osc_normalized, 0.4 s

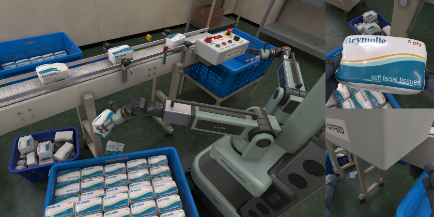R 482 -388 762, 70 66 -28, 69 -72 2, 126, tips 0 -75 146, 12 74 147, -12 74 147. L 544 628 637, 58 37 -73, 48 -87 -5, 102, tips 0 62 145, 12 -57 146, -12 -57 146. Camera -90 885 1389, 52 -51 -69, -62 -78 11

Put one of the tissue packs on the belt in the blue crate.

[0.000, 0.000, 0.000, 0.000, 0.000, 0.000, -1.00, 0.000, 0.000, 0.000, 0.000, 0.000, 0.000, 0.000, 0.000, 0.000, -0.005, 0.008, -0.008, 0.000, 0.000, 0.014, -0.37, 0.000, 0.000, 0.000, 0.000, 0.000, 0.000, 0.000, 0.000, 0.000]
